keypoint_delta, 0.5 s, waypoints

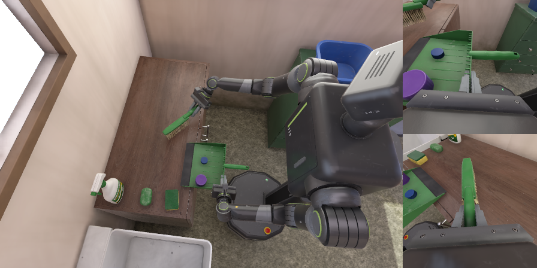R -35 1087 639, -56 67 -49, -66 1 75, 22. L 133 1136 287, 7 54 84, 99 3 -11, 3. Camera 2028, 2 90 43, 100 -2 0

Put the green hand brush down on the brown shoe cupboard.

R473517572457500546486500541 L410496541495499501504499500
